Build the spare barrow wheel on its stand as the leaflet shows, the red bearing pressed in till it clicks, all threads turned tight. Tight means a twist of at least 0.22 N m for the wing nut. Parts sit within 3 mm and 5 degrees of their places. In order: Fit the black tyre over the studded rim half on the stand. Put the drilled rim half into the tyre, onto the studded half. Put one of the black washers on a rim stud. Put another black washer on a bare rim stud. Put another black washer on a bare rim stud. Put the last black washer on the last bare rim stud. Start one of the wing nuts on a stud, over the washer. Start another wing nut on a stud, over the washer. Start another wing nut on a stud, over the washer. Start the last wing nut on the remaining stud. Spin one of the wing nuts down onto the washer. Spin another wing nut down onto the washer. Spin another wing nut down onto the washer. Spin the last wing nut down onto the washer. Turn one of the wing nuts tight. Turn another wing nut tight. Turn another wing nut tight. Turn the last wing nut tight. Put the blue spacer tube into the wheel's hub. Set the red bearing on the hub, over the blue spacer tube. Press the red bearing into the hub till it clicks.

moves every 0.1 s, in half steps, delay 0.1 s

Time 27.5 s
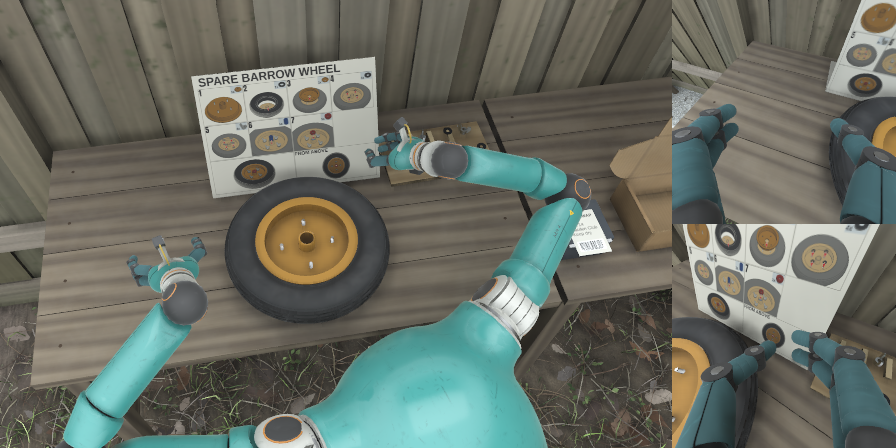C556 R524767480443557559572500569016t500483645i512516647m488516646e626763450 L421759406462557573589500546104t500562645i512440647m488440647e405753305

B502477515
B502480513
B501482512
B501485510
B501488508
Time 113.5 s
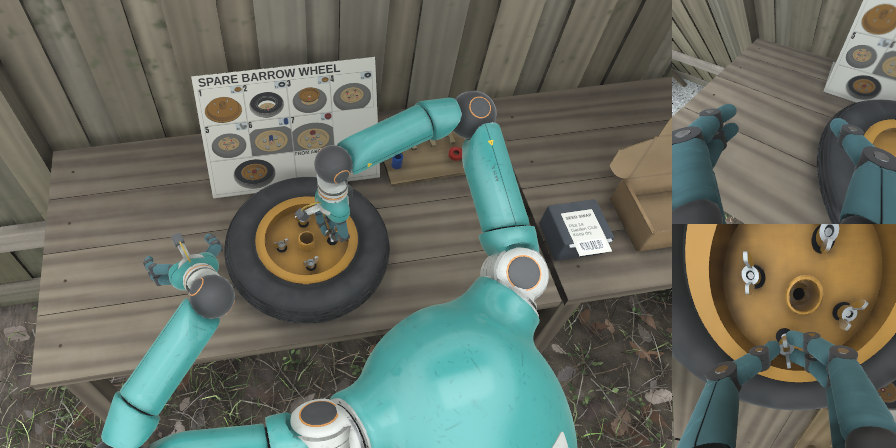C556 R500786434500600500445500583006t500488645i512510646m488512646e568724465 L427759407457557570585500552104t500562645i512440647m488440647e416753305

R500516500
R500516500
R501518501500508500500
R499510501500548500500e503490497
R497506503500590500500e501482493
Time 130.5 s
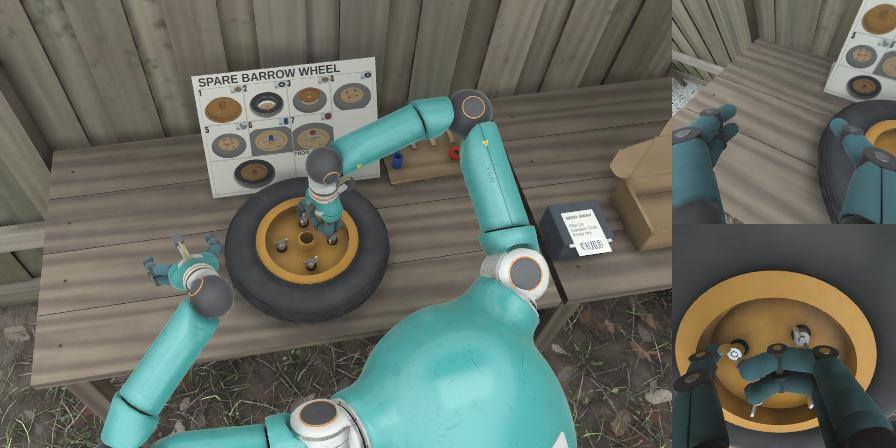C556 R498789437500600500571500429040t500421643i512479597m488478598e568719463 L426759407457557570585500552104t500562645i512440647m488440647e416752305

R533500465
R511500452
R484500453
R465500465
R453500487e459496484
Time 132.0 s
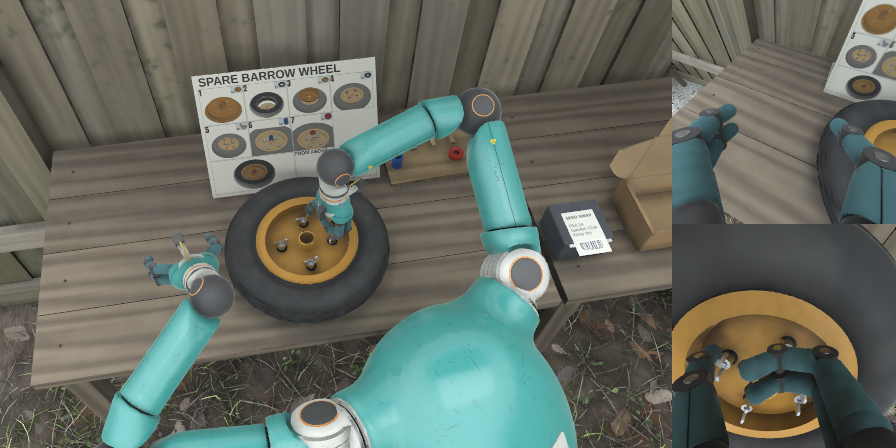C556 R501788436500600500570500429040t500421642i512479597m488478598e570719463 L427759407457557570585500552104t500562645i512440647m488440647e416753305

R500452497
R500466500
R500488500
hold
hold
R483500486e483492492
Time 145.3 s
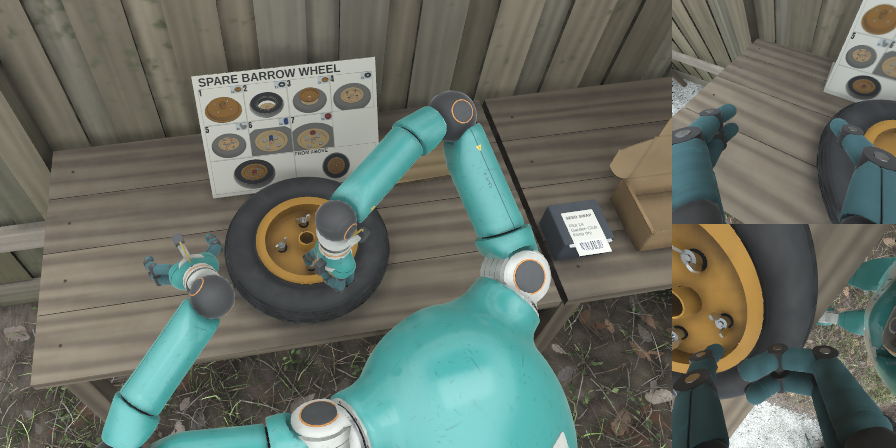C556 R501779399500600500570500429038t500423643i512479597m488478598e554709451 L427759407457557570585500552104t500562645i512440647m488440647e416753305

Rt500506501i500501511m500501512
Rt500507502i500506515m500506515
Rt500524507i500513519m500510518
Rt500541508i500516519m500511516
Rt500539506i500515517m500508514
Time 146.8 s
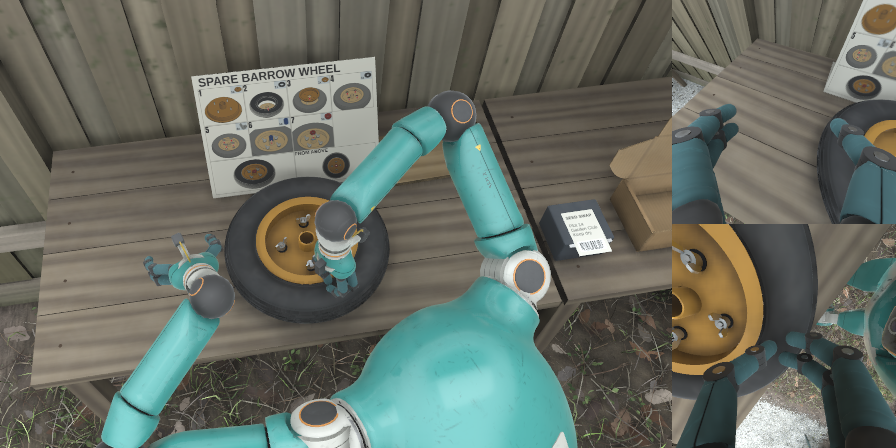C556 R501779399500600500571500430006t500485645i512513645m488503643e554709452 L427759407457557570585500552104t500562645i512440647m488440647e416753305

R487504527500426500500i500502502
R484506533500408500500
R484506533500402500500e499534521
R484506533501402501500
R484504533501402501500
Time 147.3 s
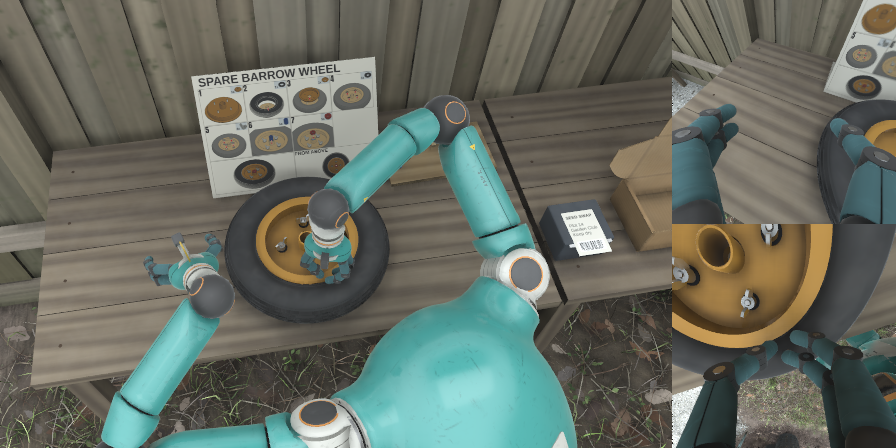C556 R497780407500600500600500504008t500484646i512515647m488504644e553719457 L427759407457557570585500552104t500562645i512440647m488440647e416753305

R484504533500400500500
R484506533500400500500
R484506533501400501500e497528511
R483504531501404501500e496522507
R486504528501416501500
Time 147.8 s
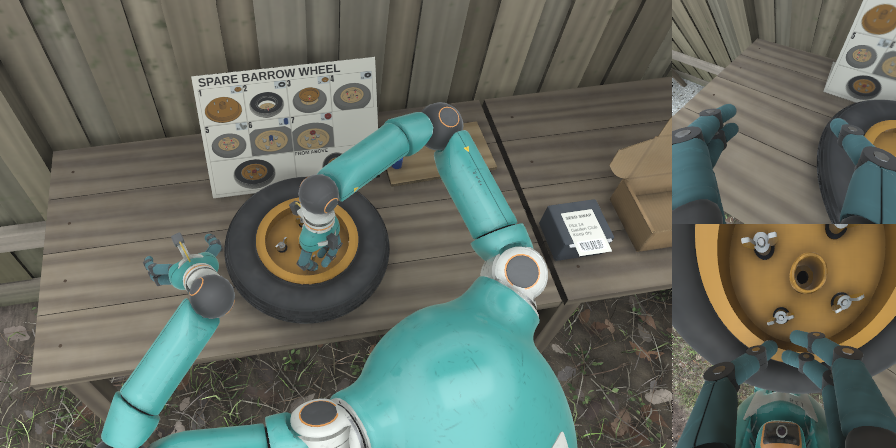C556 R493781416500600500557500582008t500484646i512515647m488504644e552728461 L427759407457557570585500552104t500562645i512440647m488440647e416753305

R489504523501430501500
R493502516500452500500
R496502507500472500500
R499500501500488500500
R500500500
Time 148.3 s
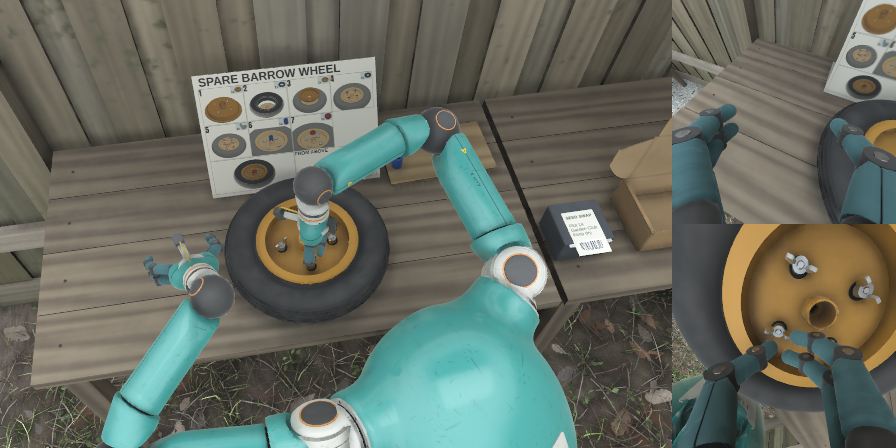C556 R491782420500600500521500598008t500484646i512515647m488504644e552732463 L427759407457557570585500552104t500562645i512440647m488440647e416753305

hold
hold
R497502494500474500500
R496504490501452501500
R497512492501464501500
R500520497
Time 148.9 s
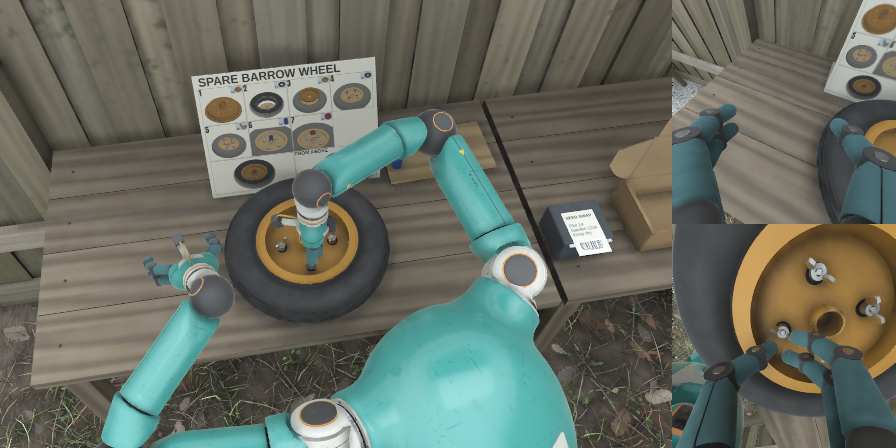C556 R490783418500600500498500600008t500484646i512515647m488504644e550734462 L427759407457557570585500552104t500562645i512440647m488440647e416753305

R500524500
R500522500500504500500
R500514500500522500500
R499504499499546499500e503486497
R499500496499574499500
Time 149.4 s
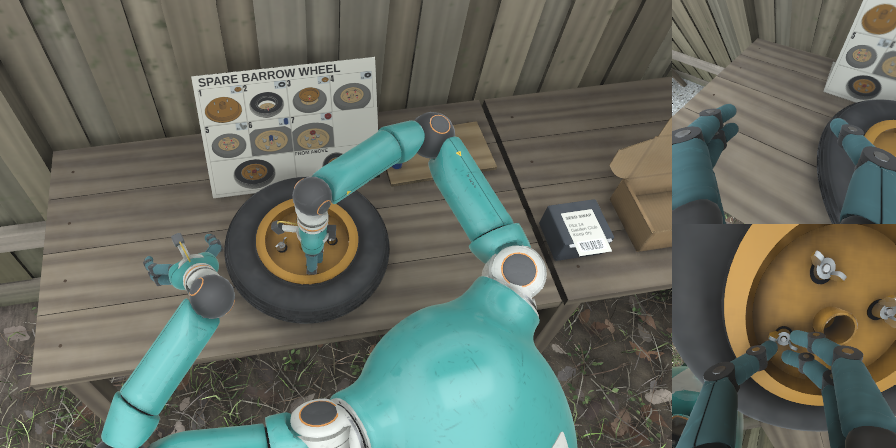C556 R490787418500600500515500599008t500484646i512515647m488504644e550735463 L427759407457557570585500552104t500562645i512440647m488440647e416753305

R499498496500596500500
R497500494500606500500
R496500496500608500500t500500499
R496498496500608500500e499476490
R496500499500608500500t500501499i500499499
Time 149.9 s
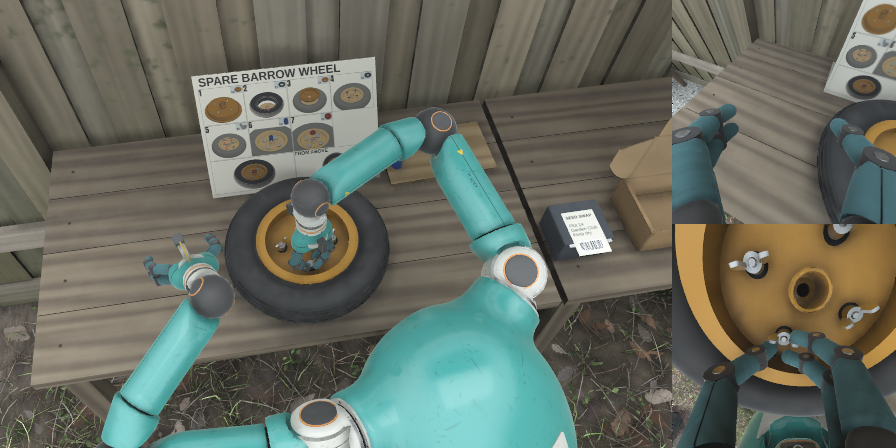C556 R490787417500600500589500545008t500484645i512515647m488504644e550729461 L427759407457557570585500552104t500562645i512440647m488440647e416753305

R496500499500608500500
R496498499500602500500t500502500i500498499e501476490
R496498499500582500500
R497498500499556501500
R499500499499528501500
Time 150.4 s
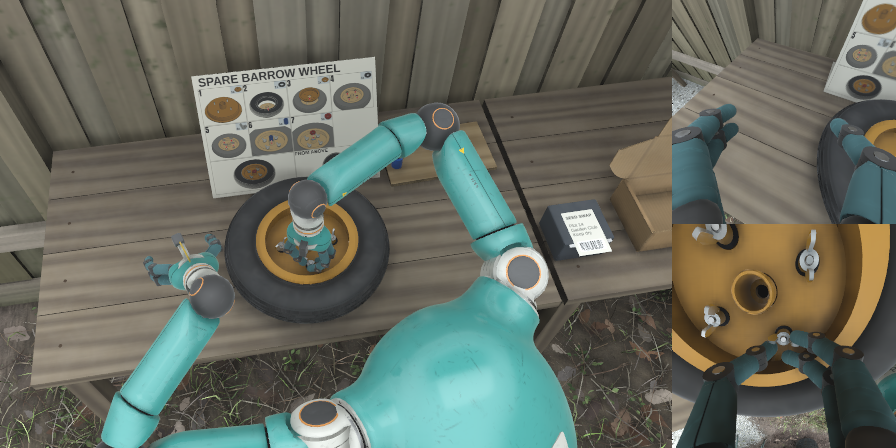C556 R488787417500600500594500467008t500484646i512515646m488504644e550725459 L427759407457557570585500552104t500562645i512440647m488440647e416753305

R500500500500510500500t500501500i500500501
hold
hold
R500500500499534499500i500499500
R499500501499568499500t500501499i500499499
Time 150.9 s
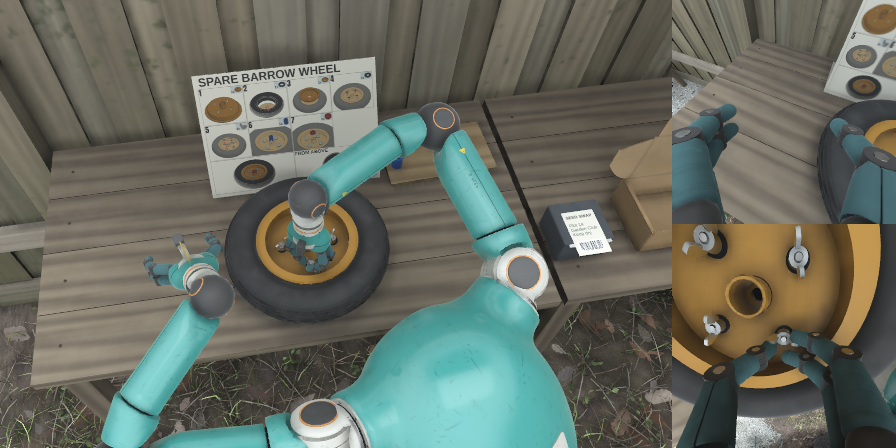C556 R488787417500600500589500454008t500484646i512515647m488504644e550724459 L427759407457557570585500552104t500562645i512440647m488440647e416753305

R497500503500580500500e503480492
R497500503500576500500
R499498501500550500500
hold
Rt500501500
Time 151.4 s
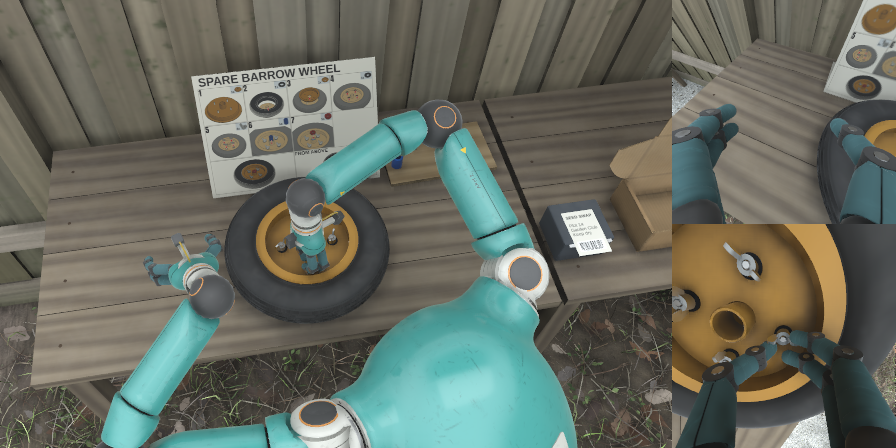C556 R488787417500600500556500417009t500484645i512514647m488504644e550721457 L426759407457557570585500552104t500562645i512440647m488440647e416753305

Rt500502500
Ri500501500
Rt500503500
R500500500499516501500t500504500
R499500501499540501500t500504499
R499500501500542500500
R500500500500524500500
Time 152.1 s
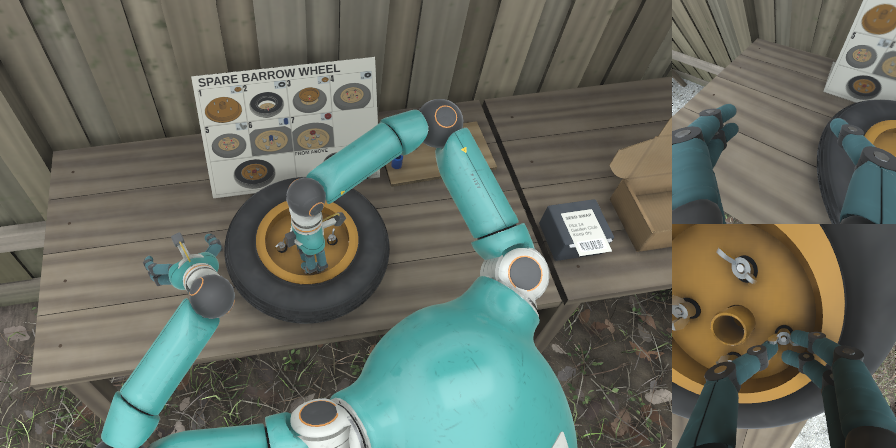C556 R488787418500600500542500409008t500485646i512516647m488504644e551720457 L427759407457557570585500552104t500562645i512440647m488440647e416753305

hold
Rt500499499i500498499
Rt500498499i500497499
R500496497500496500500i500496499
R501492499500478500500t500498499i500496500
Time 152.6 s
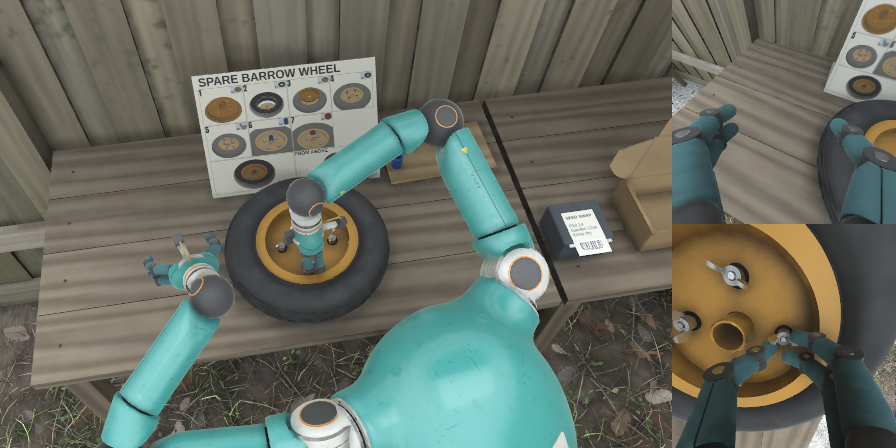C556 R488787417500600500540500408009t500483645i512514646m488504644e551720457 L427759407457557570585500552104t500562645i512440647m488440647e416753305

R501482499500468500500t500500499
R501468499500470500500t500502499
R499470510500460500500t500503501i500501500
R497486531500438500500t500502501e510508510
R496496549500418500500
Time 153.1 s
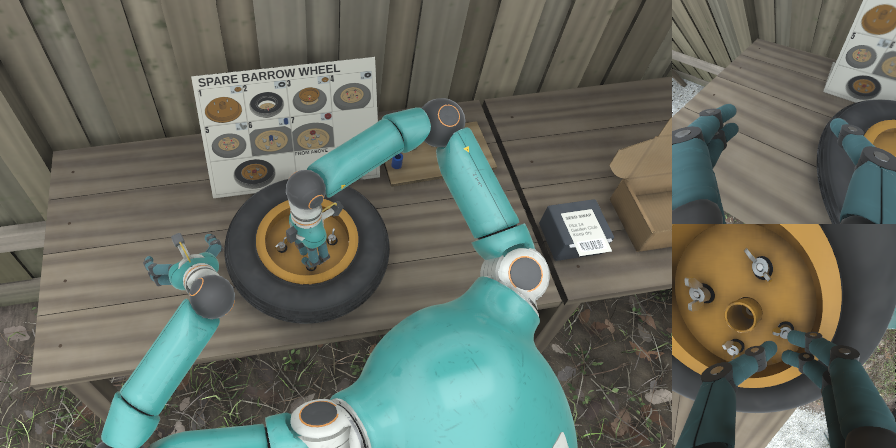C556 R487782420500600500573500431007t500484645i512513647m488504644e552721458 L427759406457557570585500552104t500562645i512440647m488440647e416752305

R496500555500406500500
R496500558503400500500
R496498558503400500500
R496498558500400500500
R496498558500400500500e510522513
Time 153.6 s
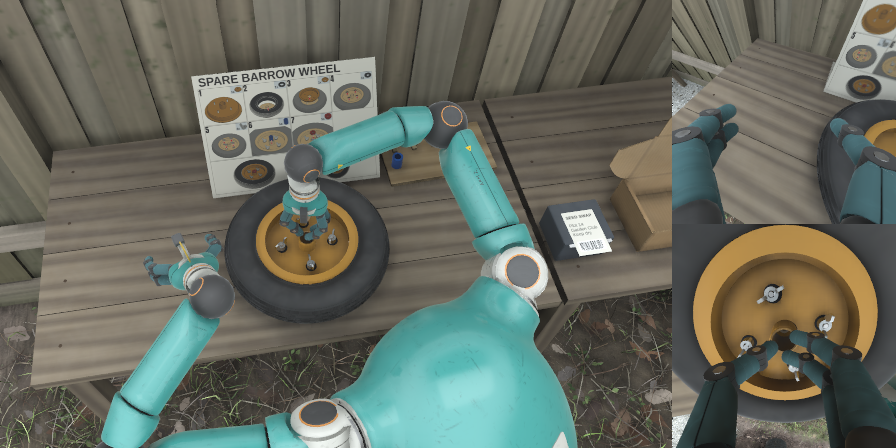C556 R486781436500600500599500515007t500485645i512514647m488504644e555729463 L427759407457557570585500552104t500562645i512440647m488440647e416752305

R494500551501410501500e508514508
R496498538501428501500
R497500525500450500500
R499500516500470500500
R500500508501486501500
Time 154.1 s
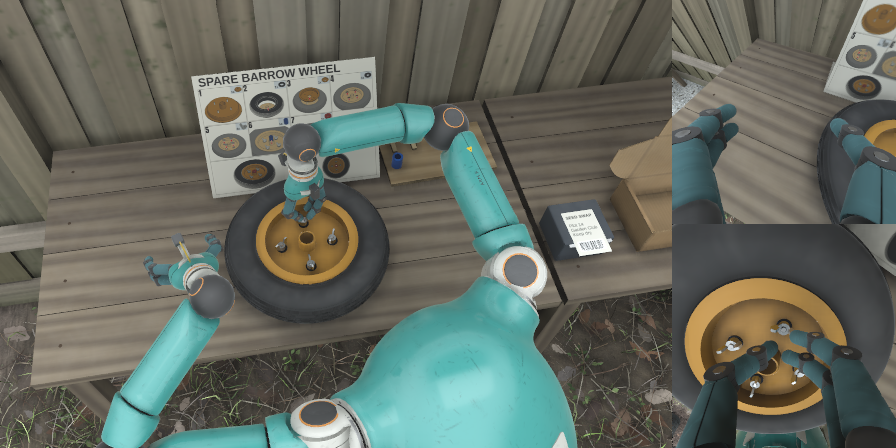C556 R485781445500600499574500567007t500485645i512514647m488504644e557732465 L427759407457557570585500552104t500562645i512440647m488440647e416753305

hold
R500500500
hold
hold
R499504499501480499500
R499510499501462499500
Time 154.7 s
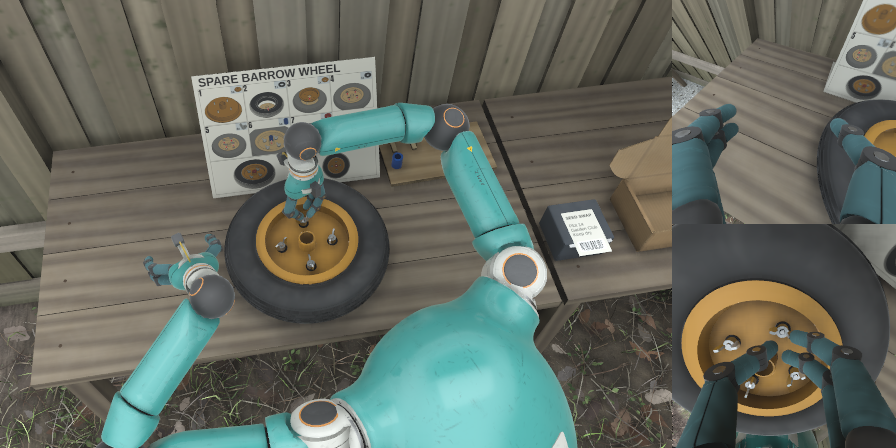C556 R485781445500600500569500573007t500485645i512514647m488504644e557732465 L427759407457557570585500552104t500562645i512440647m488440647e416753305

R499518499500472500500
R501522499
R501522499
R500522500500504500500
R499514499500522500500
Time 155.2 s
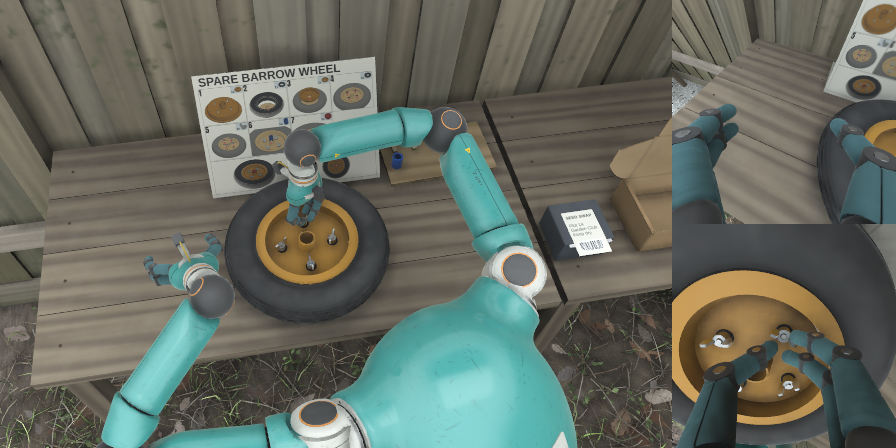C556 R485787445500600500560500580007t500485645i512514647m488504644e556735466 L427759407457557570585500552104t500562645i512440647m488440647e416753305

R499504499500546500500
R497500497500572500500e499488496
R496500499500592500500
R496500499499602499500t500499500i500500499
R493500499499604501500e497486494
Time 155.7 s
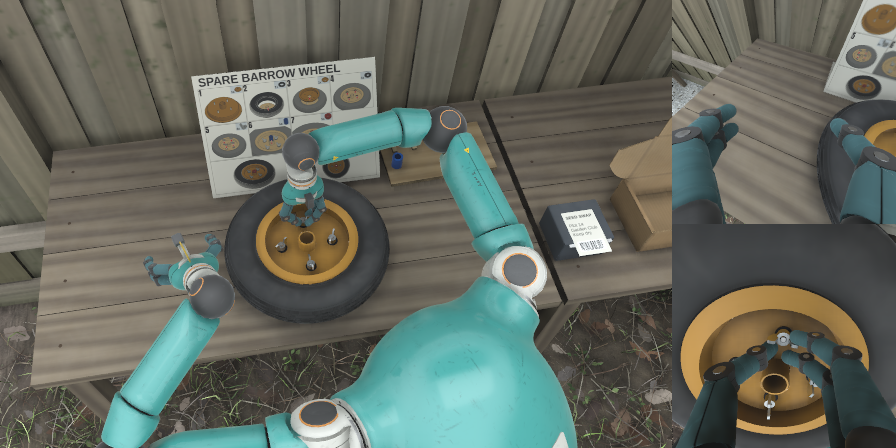C556 R484787445500600500597500523008t500484646i512514647m488504644e556733465 L427759407457557570585500552104t500562645i512440647m488440647e416753305

R494500500500604500500
R496498501500604500500i500500499
R496498501500604500500e499482493
R494500503499600501500
R496498501500580500500
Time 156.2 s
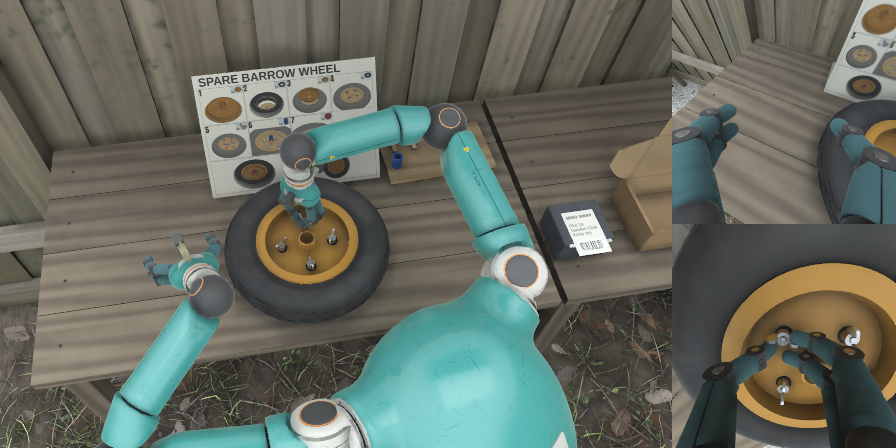C556 R483787445500600500575500434009t500484645i512515646m488504644e555729463 L427759407457557570585500552104t500562645i512440647m488440647e416752305

R499500501500556500500
R499500501500528500500t500501500i500499501
Rt500502500i500499502
Ri500498503
R500500500500500500500t500502500i500497502
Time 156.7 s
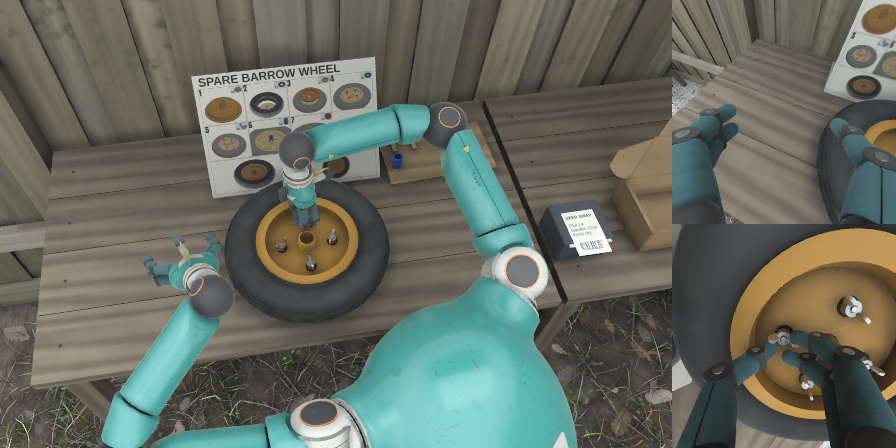C556 R482787445500600500556500417008t500484646i512515648m488504644e555728463 L427759407457557570585500552104t500562645i512440647m488440647e416752305

R500500500500504500500
R500500500500522500500t500502499i500497498
R500500500500542500500
R500500503500556500500
R499500504500560500500e503486494
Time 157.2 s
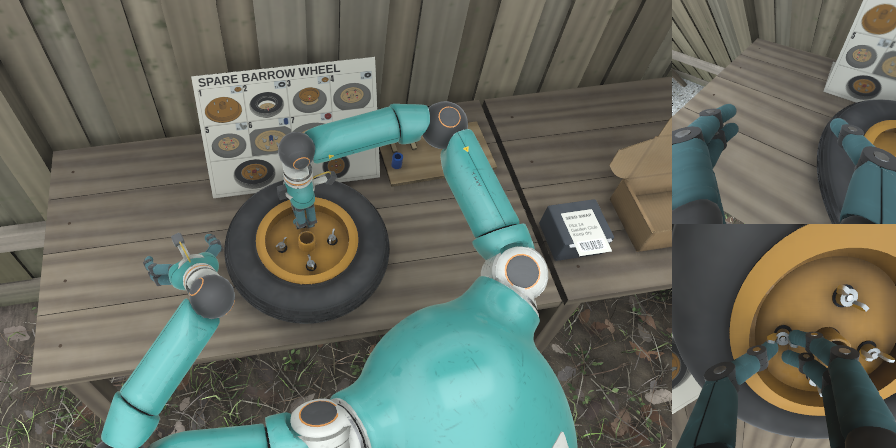C556 R482787445500600500531500405007t500485645i512513647m488504644e555728463 L427759407457557570585500552104t500562645i512440647m488440647e416752305

R500500503499562501500
R500498503499562501500
R500500503500556500500
R499500501500546500500t500498500i500502499
R500500500500526500500i500504498
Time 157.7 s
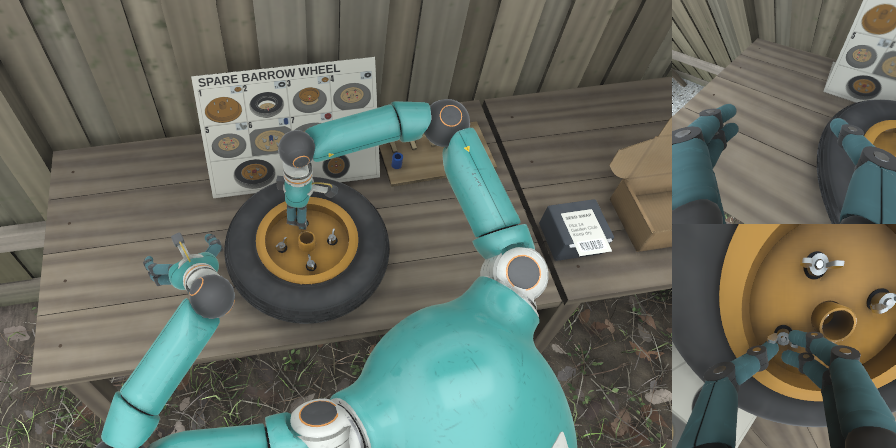C556 R482787446500600500479500402007t500485645i512513647m488504644e555725461 L427759407457557570585500552104t500562645i512440647m488440647e416753306

Rt500497501i500505498
Ri500505499
Rt500499501
R500500500500504500500t500501500i500500502
R501500501499522499500t500503499i500497501
